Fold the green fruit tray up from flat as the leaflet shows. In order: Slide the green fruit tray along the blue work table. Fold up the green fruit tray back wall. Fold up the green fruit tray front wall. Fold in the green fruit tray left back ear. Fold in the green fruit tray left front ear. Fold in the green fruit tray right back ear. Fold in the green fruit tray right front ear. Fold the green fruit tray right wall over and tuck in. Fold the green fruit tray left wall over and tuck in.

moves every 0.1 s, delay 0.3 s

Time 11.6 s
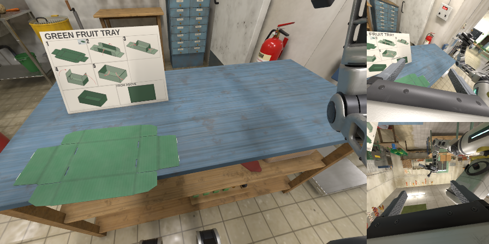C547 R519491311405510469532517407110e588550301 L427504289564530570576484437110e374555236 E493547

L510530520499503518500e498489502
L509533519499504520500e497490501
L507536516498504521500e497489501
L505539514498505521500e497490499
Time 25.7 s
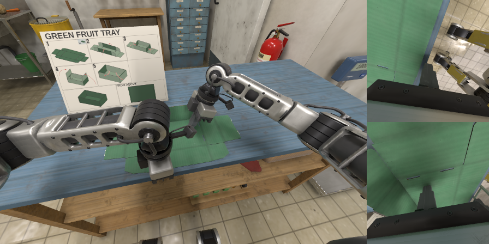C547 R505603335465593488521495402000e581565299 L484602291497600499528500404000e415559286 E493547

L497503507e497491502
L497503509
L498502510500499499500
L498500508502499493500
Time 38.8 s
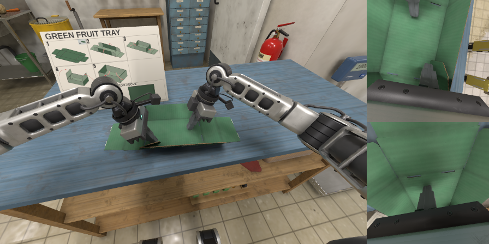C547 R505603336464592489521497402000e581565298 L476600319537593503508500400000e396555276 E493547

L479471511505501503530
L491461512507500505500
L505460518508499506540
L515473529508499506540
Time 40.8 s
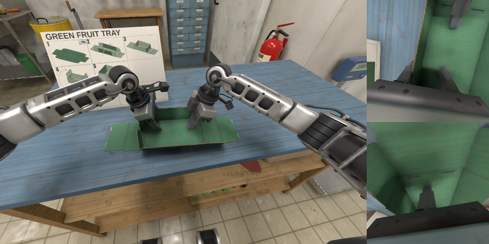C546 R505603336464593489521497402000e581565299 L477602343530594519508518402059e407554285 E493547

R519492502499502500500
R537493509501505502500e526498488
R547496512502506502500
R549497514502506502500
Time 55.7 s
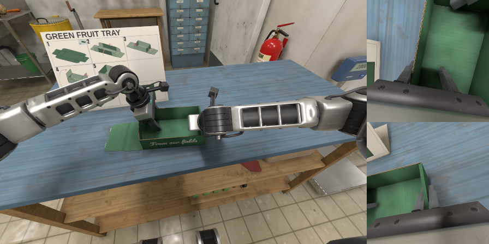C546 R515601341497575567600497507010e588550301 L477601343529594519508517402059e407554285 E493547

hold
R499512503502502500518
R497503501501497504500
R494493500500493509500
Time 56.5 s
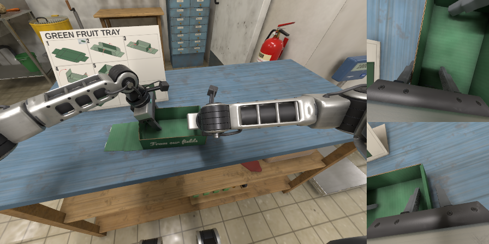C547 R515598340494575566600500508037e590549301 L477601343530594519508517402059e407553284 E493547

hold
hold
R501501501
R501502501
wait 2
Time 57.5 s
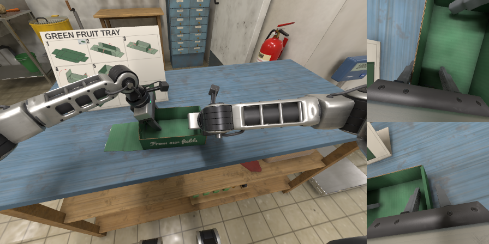C547 R515599341494574567600500508037e590549300 L477601343530594519508517402059e407553284 E493547

R500506499485503494513 L496456501500499499500
R500511500489502495500 L485467496498499498500
R500513499494502496500 L471482492497500497460
R500509499 L461496488496501496460
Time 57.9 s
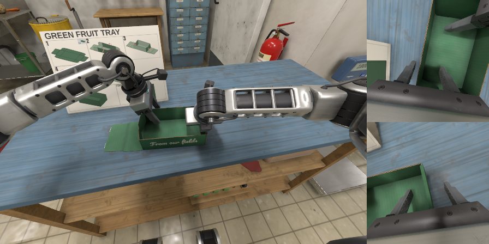C547 R515600339503588548600493505084e585547303 L476587343530594519508517402059e406547285 E493547

L457507487494501496460
L463520488493501495476
L474531491493500493500
L492537493494500493500
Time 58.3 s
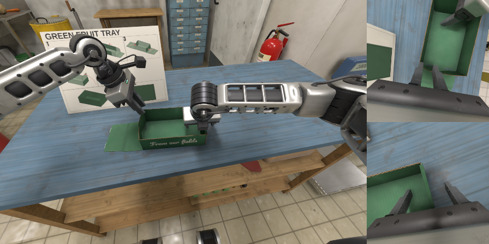C547 R515602340506590544600491504083e583547304 L460584338535593513509511401019e395546278 E493547

L509535495495500495500
L528521498497500499500e513507510
L539507503499500502500
L538501511500500504500
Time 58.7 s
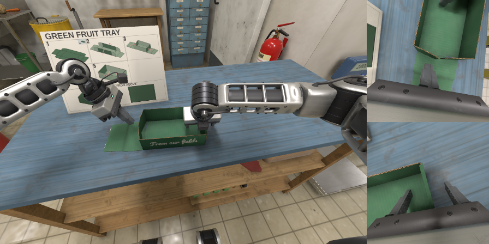C547 R515602340506590544600492504083e583547304 L456598335543590504509501400000e392553272 E493547

L529502518499500505500
L518502519500500504500
L509502516
L503502510
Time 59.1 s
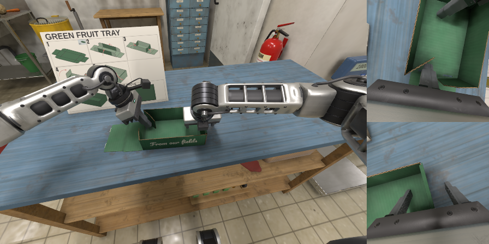C547 R515602340506590544600492504083e583547304 L471600339539592503509500400000e403553282 E493547

L500501503
L493498490500500498500
L486496479500500496500
L478497481500500496500
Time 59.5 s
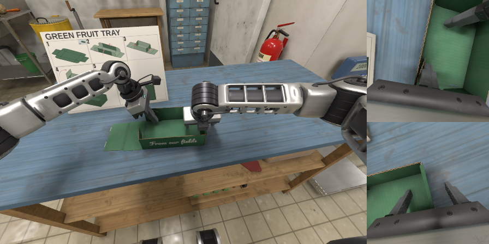C547 R515602340505590544600492504083e583547304 L474600343537593503508500400000e408553285 E493547

R501508499 L475499488500500497500
L473500491500500498500
L474501489500500498500
L483502478
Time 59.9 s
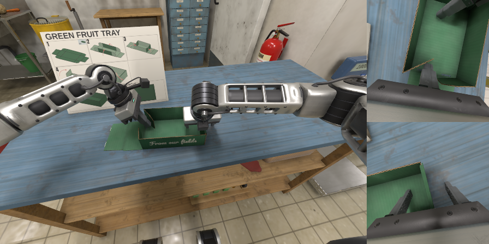C547 R515602340505590544600492504083e583547304 L465599336542591504509500400000e397553277 E493547

L496504469
L517503480499500501500
L534501496499500502500
L539500497499500504500
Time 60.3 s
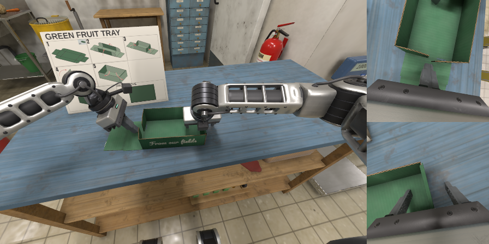C547 R515602340505590544600492504083e583547304 L458600326544590505509501400000e388554268 E493547

L532501488499500506500
L521502486
L512503488
L505502492
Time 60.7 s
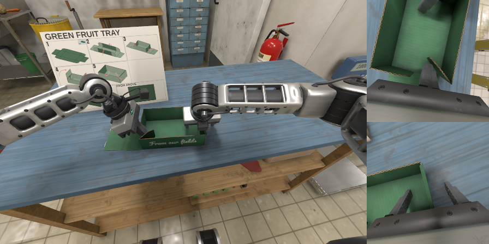C547 R515602340505590544600492504083e583547304 L472600322538592504509500400000e395555275 E493547

L501500498
L492498510500500498500
L481496520500500497500
L467496520500500500500
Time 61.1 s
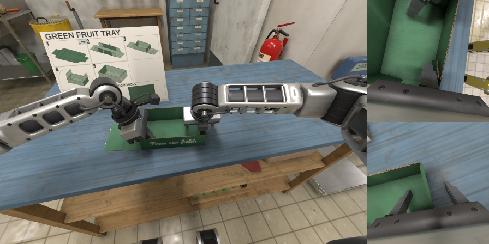C547 R515602339505590544600492504083e583547304 L476600319537593503509500400000e396555275 E493547

L458497515499501505500
L455499508499502509500
L456502503499502512500
L456503501499503514500
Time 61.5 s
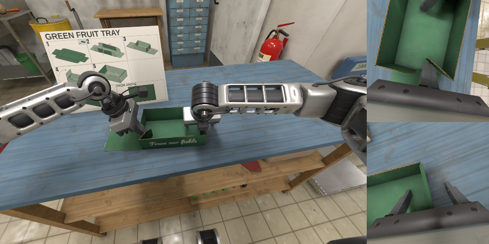C547 R515602340505590544600492504083e583547304 L463599326536593503508500400000e392553273 E493547

L456502501498503514500
L456503501498503513500
L458504500498503513500
L466507499498502511500
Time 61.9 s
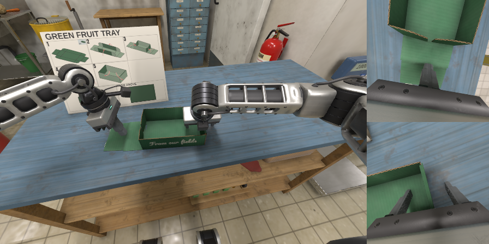C547 R515602340505590544600492504083e583547304 L443599327518598500504499400000e388548270 E493547

L476510499498501508500
L488508500498500505500
hold
L500501501
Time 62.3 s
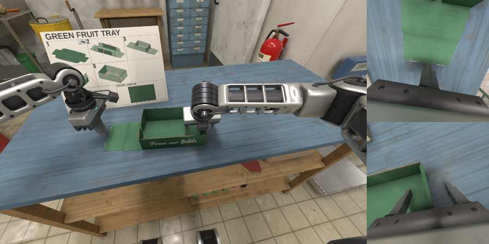C547 R515602340505590544600492504083e583547304 L428602326502600497501497400000e386547268 E493547

hold
L500501501
L502505502
L504509502
L506507502
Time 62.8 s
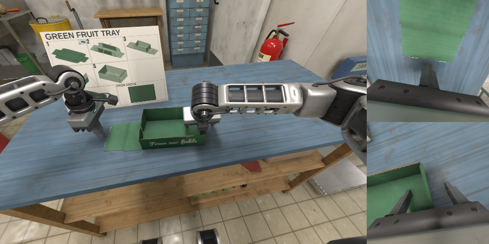C547 R515602340505590544600492504083e583547304 L427603326500600496502496400000e387547269 E493547

L507504501
L509504501500501499500
L509504501501501499500
L507501501508501498500
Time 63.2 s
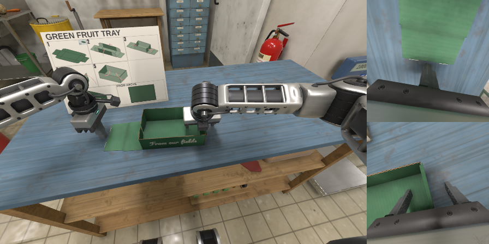C547 R515602340506590544600492504083e583548304 L429604327499600497502497400000e388548270 E493547

L505498501515501496500
L506493501517498494500
L508489501516496492500
L510487501513495489500
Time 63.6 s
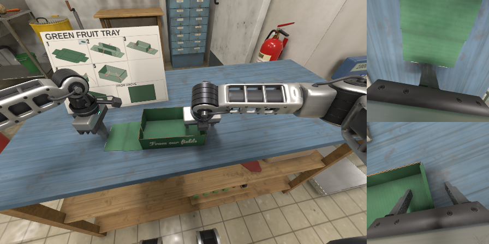C547 R515602339505590544600492504083e583547304 L430604327501600508502508400000e385548266 E493547

L512486501511496486500
L514488501510501484500
L515491502510506485500
L517496503510510487500
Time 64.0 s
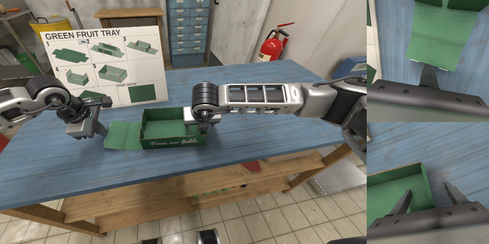C547 R515602340505590544600492504083e583547304 L432598328513595529512528405000e379547256 E493547

L520501503509512490500
L519505503509514497500
L516505502511514503514e500502500
L510500499511514506500e499497499
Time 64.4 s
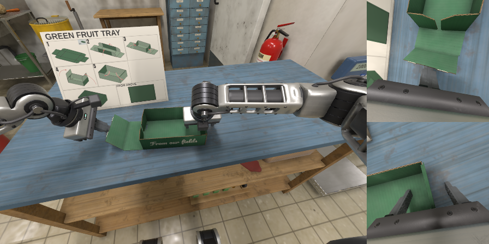C547 R515602339505590544600492504083e583547304 L440596328535585539506540408000e376548250 E493547

L505493498510515507516
L506490498509515508500
L509489500509514510514
L513490501508514510500
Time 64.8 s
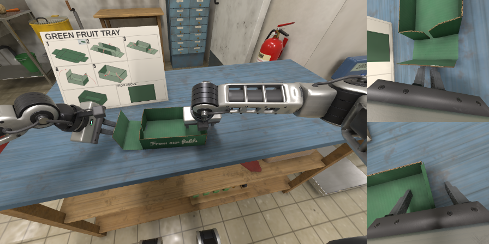C547 R515602339505590544600492504083e583547304 L444596328538581544483554417028e376548249 E493547

L512492502507513509500
L507496501504508506500
L503500500
hold
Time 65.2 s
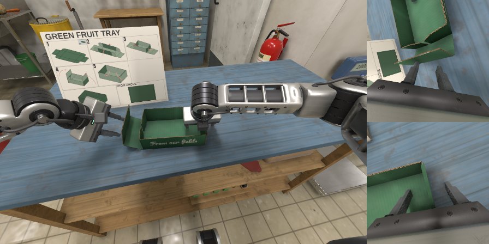C547 R515602339505590544600492504083e583547304 L449591328536580547459559431042e377547252 E493547

L500501500500500500500
hold
L500501501
hold
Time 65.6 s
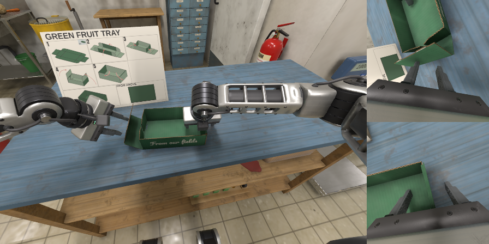C547 R515602339505590544600492504083e583547304 L449591328536580548456559433042e377547253 E493547

L501500502500501501500
L508495504503505506500
L515491507505508510500
L512493506504506508500
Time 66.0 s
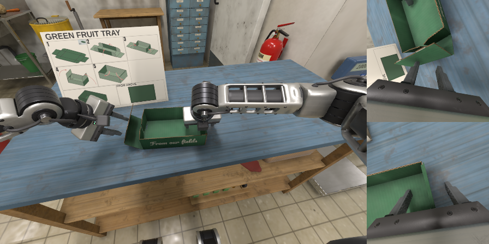C547 R515602340505590544600492504083e583547304 L450591328535581548455559433042e377547253 E493547

hold
hold
hold
hold
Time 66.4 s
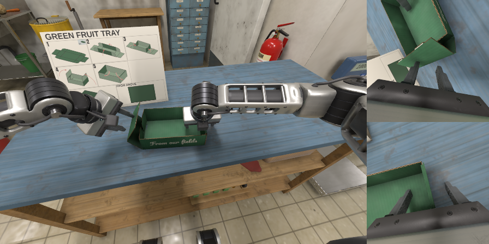C547 R515602339505590544600492504083e583548304 L454588330531581549444558440042e380547258 E493547

hold
hold
L500502500
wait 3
L510502503503506505500
L520502506506511511506
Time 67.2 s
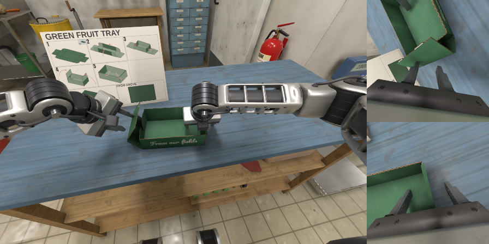C547 R515602339505590544600492504083e583547304 L454588330531581550444558440042e380547258 E493547

L521502508507510514500
L516502509507508516500
L511505508506507517497
L509507507505507517494
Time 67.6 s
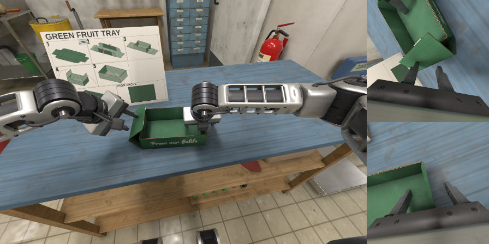C547 R515602339505590544600492504083e583548304 L459588331527581552433555450048e384548265 E493547

L509510507505506517500
L509514506505506518494
L508517505504507518500
L505519505503508517496
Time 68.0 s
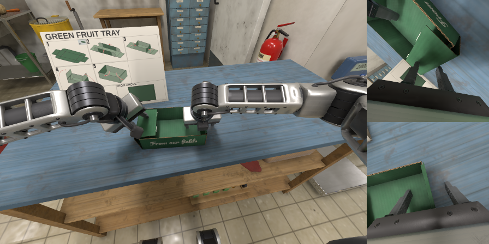C547 R515602340505590544600492504083e583547304 L464590334513581557416539463042e392548275 E493547

L502517504504510516500
L501515503504511514497
L498509503503510511500
L496502502502508508492
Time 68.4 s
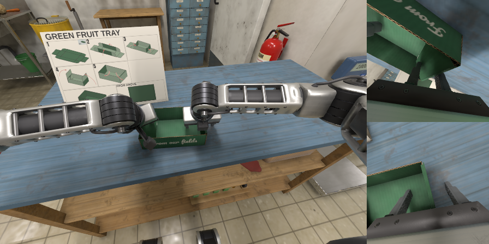C547 R515602340505590544600492504083e583548304 L467596336498578562405518475033e400549281 E493547

L494499501501506506500
L494500501500504504497
L496501501500502502500
L496501501
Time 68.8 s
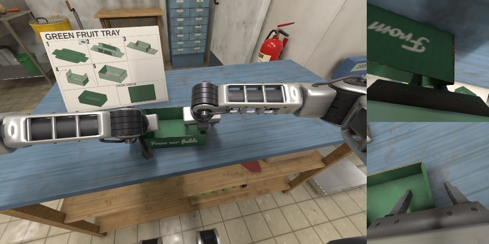C547 R515602339505590544600492504083e583547304 L466599337495575566401503489022e400548281 E493547

hold
L497501501500499500487
hold
L500503500499500501496
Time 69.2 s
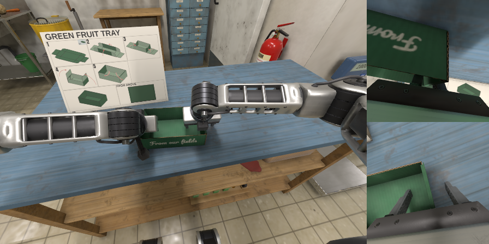C547 R515602339505590544600492504083e583548304 L465599337495574567400500493020e399548281 E493547

L501507500
L501511500
L501516500
L501520500
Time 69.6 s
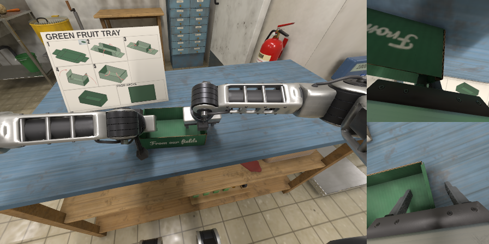C547 R515602339505590544600492504083e583548304 L464599337494574567400499492006e399547280 E493547

L501519500
R501508500498499498500
hold
hold
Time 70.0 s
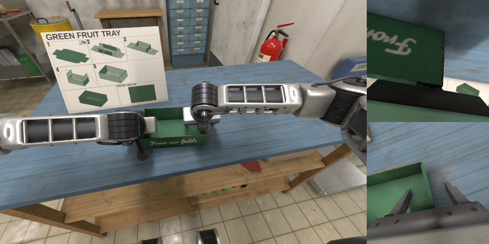C546 R515603340505589544600492504083e583548305 L464600337494573568400499492006e399548281 E493547

L498513501500494505513
L495512502500489510500
R502508500499500498500 L498514503501491508500
L501516503502496504500
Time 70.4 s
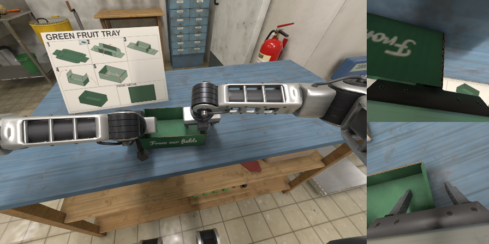C546 R515603340505590544600492504083e583548305 L464600337493574567400499492009e400549282 E493547

R501508500
L501514502502499500518
L504504501502503495500
L506494500501507491500
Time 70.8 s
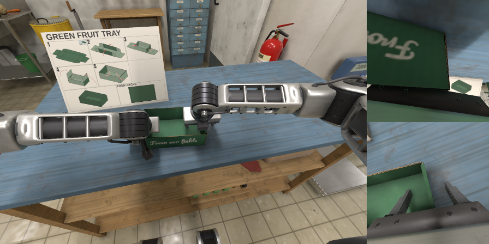C546 R515603340505590544600492504083e583548305 L463601338482573565402490484019e404549284 E493547

L504492500502505493500
L502495501
hold
hold
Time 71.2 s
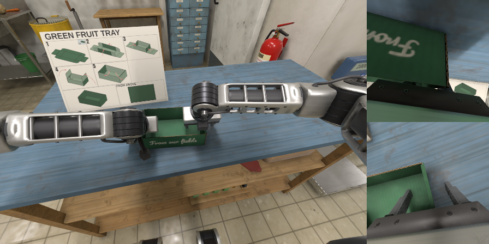C547 R515602339505590543600493504083e583547304 L464599337494575565400499491037e399547281 E493547

R503491495502499500500 L500488495496500500500
R504474491506498503500 L500473489491500499510
R505457490508497505500 L497462485489500499500
R508452490506497505504 L492460484488500499537
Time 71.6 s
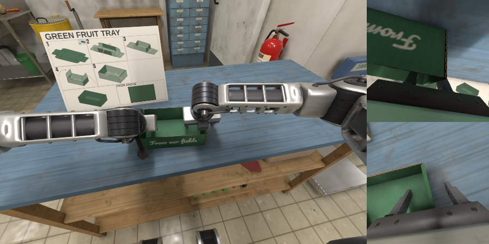C547 R515602339505590543600492505084e584547304 L465598336494575566400500491037e399546281 E493547

R517454493500499503500 L484461488488500499500
R525458496494500501500 L478464492489500499516
R524466498492500500500 L478471495491500499500
R519476499493500500500 L483479496494500499500
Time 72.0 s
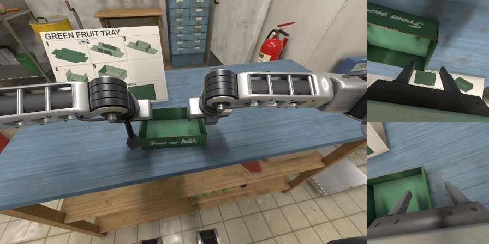C547 R518584334497586551600499508088e593538300 L462582330496585553400500492074e395535279 E493547

R510488500 L491489498497500500500
R503496500499500499503
hold
hold
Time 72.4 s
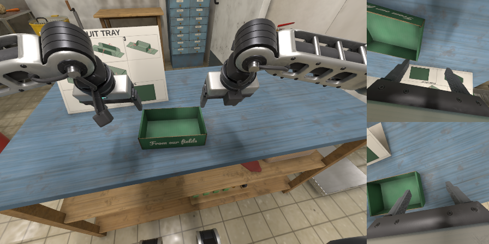C547 R528571334496590542600501508088e600533296 L454570328497590543400501492090e390530275 E493547

hold
hold
hold
hold
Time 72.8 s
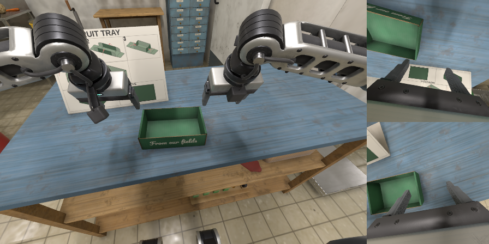C547 R528570333497591542600500508091e599532297 L454570328497591542400500492090e390530275 E493547

L500500500
hold
hold
hold
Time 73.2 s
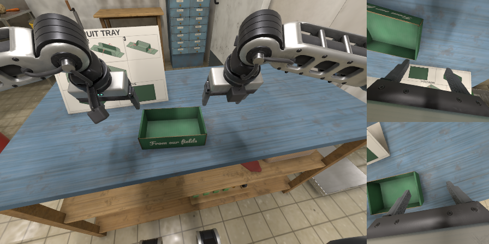C547 R528570333497591542600500508091e599533297 L454570328497590542400500492090e390530275 E493547

hold
hold
hold
hold
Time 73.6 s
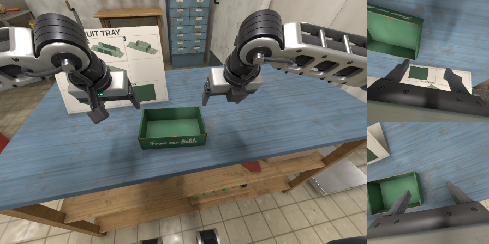C547 R528570333497591542600500508091e599533297 L454570328497591542400500492090e390530275 E493547

done
